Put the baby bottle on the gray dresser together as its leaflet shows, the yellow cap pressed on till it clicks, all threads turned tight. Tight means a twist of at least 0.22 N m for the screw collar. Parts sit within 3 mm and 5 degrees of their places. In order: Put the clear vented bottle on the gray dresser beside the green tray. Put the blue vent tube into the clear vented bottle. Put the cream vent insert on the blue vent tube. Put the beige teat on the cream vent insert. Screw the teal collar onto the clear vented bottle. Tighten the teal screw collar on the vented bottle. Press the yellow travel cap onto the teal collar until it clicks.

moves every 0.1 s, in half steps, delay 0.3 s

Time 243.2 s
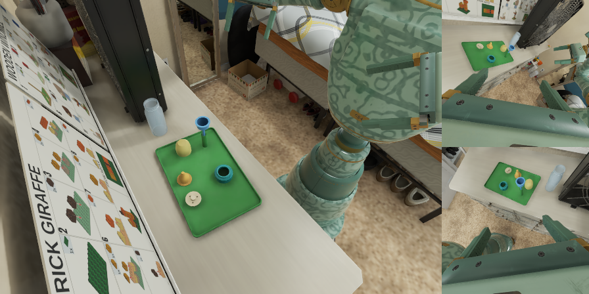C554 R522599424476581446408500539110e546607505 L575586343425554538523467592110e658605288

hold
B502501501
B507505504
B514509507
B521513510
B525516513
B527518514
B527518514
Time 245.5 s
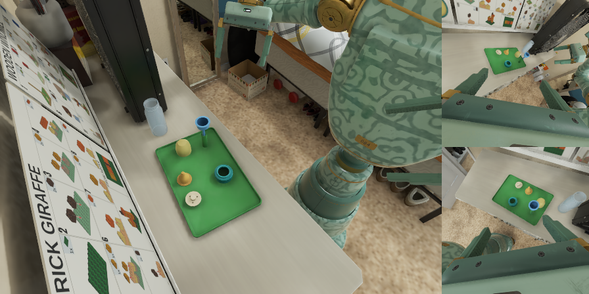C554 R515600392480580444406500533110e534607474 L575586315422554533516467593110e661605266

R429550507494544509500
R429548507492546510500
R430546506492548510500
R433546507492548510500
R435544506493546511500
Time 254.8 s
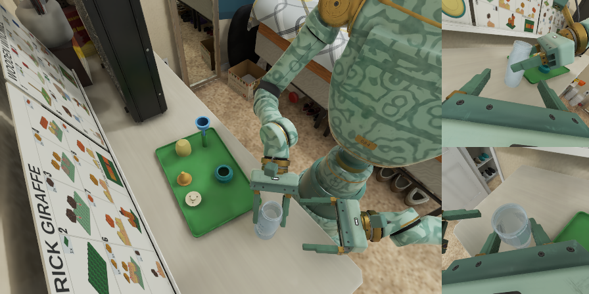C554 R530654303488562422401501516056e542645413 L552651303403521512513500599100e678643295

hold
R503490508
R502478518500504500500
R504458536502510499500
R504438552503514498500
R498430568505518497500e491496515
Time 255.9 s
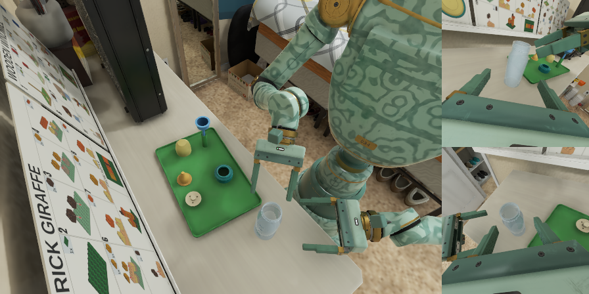C554 R530639317479564426404502529075e540644417 L552651303403521512513500599100e678643295

R437472592508528497500e469470555
R436474590510528496500e470464557
R436474590508528495500e472458560
R436474590507528496500e475454565
R437476592508526497500e481456571
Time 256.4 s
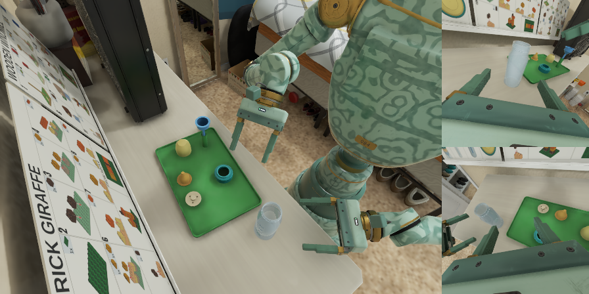C554 R517629340465568436414503551075e533638430 L552651303403521512513500599100e678643295

R438480593508526497500e491456572
R442492591507524496500e508472568
R446506591505522497500e527492561
R459512573504516500500e530504545
R475512547504510500500e523506526
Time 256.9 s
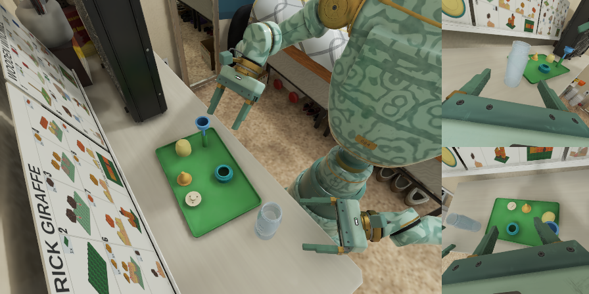C554 R501622364454573449428502569075e529628448 L552651303403521512513500599100e678643295

R487508525
R491504513502504499500
R495504508
hold
hold
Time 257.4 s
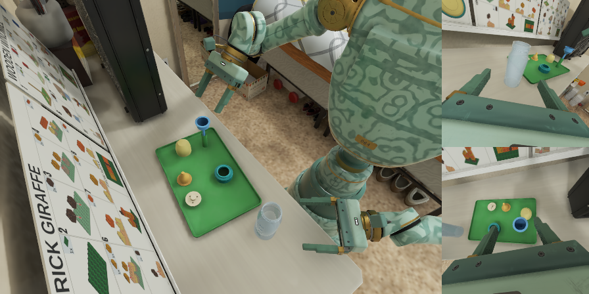C554 R493624379449575457436501577075e535628457 L552651303403521512513500599100e678643295

R500498500
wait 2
R497504499500500500497 L490506504
R495510496 L479514504
R490522492 L458526508
R487532487 L443534510
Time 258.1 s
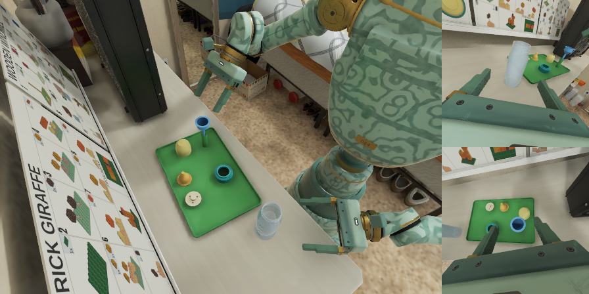C554 R492624380449575458437501578075e535628458 L552651303403521512513500599100e678643295

R484542486e522534479 L435532513
R482546486e526536477 L436528512500498500500
R486544490500502500500e525530484 L444518509
R494536494e522522491 L450510508
R499526498 L461506506
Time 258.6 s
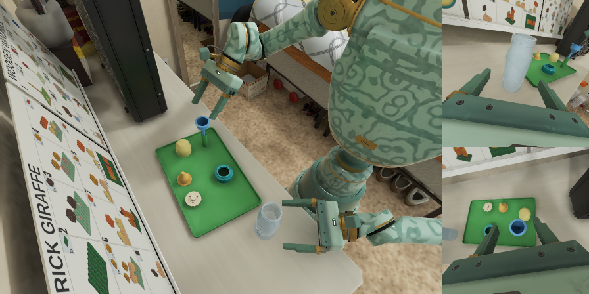C554 R489631378449575458437501578072e538633455 L541657305403521513513500599100e666645297

R500516500 L473504503
R501508502 L486500500
L494500502
L498500501
hold
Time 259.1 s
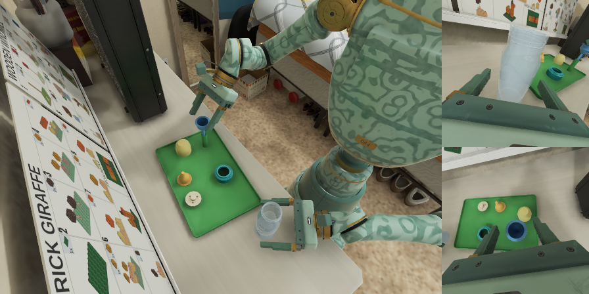C554 R486640376449575459438501578072e543638452 L529661307403520512512500599100e654644300

hold
R500498500501500502470 L500500500500500500460
L500500500500500500460
R502500499500500500500 L500500500500500500460
L502498499500500500460
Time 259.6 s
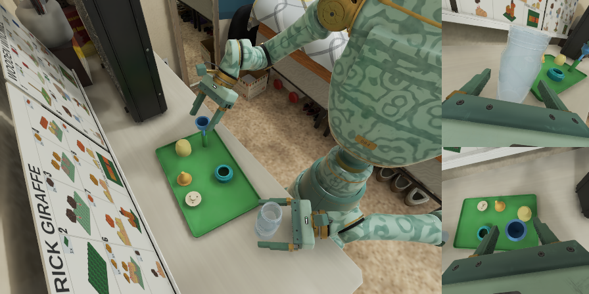C554 R486640376449575459438501578072e544638453 L528661307403521512512500599100e653644300

L503500501500500500490
R500500500 L500500500500500500490
R500492500 L500500500500500500490
R500476500500498500500
R500448500500494500500 L500502500
